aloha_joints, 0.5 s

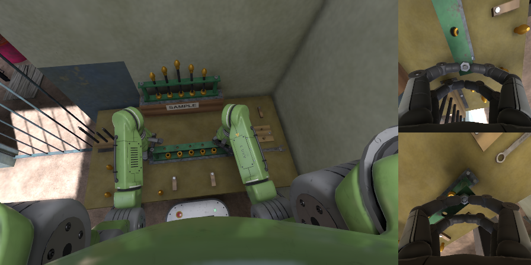R joints -8 -36 56 80 137 123 -84, 376 -157 121, 0 0 -100, -66 -75 0, 10, tips 19 -13 130, 18 13 130, -18 6 126, -18 -6 127. L joints -2 -11 16 103 127 139 111, 398 183 119, -1 0 -100, -95 31 1, 14, tips 18 16 130, 18 -15 131, -18 -6 131, -18 6 130. Torso joints 833. Base. Camera 92 -6 878, 43 -5 -90, -11 -99 0
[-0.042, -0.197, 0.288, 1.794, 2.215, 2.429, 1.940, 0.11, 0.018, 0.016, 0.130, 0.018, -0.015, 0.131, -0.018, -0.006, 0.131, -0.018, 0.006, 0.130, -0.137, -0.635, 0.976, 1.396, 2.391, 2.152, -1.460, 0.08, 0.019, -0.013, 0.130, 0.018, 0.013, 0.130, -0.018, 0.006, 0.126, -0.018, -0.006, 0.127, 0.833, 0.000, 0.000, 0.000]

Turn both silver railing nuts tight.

[-0.085, -0.221, 0.397, 1.689, 2.239, 2.388, 0.955, 0.00, 0.018, -0.005, 0.117, 0.018, 0.015, 0.109, -0.018, 0.020, 0.109, -0.018, -0.020, 0.109, -0.142, -0.479, 0.811, 1.453, 2.345, 2.235, -0.360, 0.00, 0.019, -0.008, 0.128, 0.018, 0.003, 0.125, -0.018, 0.004, 0.127, -0.018, -0.004, 0.126, 0.833, 0.000, 0.000, 0.000]
